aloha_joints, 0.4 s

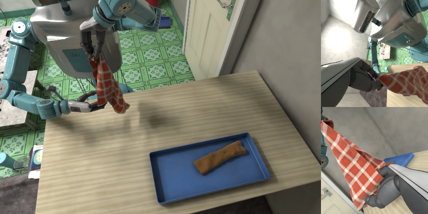R joints 74 23 -63 89 -55 42 -158, 493 92 183, -63 76 -17, 77 64 0, 35, tips 15 21 124, 21 72 125, 4 71 125. L joints 131 27 -67 56 133 -108 -79, 511 140 431, 29 -23 -93, 62 78 0, 0, tips 16 -40 125, 21 -58 125, 3 -50 127. Torso joints 191. Base. Camera 1053 276 877, -54 9 -84, 19 98 -2
[2.292, 0.465, -1.168, 0.973, 2.329, -1.889, -1.375, 0.00, 0.016, -0.040, 0.125, 0.021, -0.058, 0.125, 0.003, -0.050, 0.127, 1.288, 0.407, -1.092, 1.545, -0.961, 0.731, -2.755, 0.37, 0.015, 0.021, 0.124, 0.021, 0.072, 0.125, 0.004, 0.071, 0.125, 0.191, 0.000, 0.000, 0.000]

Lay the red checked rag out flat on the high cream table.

[2.292, 0.465, -1.168, 0.972, 2.329, -1.889, -1.375, 0.00, 0.015, -0.049, 0.122, 0.021, -0.055, 0.124, 0.004, -0.045, 0.124, 1.298, 0.394, -1.080, 1.507, -0.951, 0.756, -2.769, 0.22, 0.015, 0.027, 0.124, 0.021, 0.063, 0.125, 0.004, 0.063, 0.125, 0.191, 0.000, 0.000, 0.000]
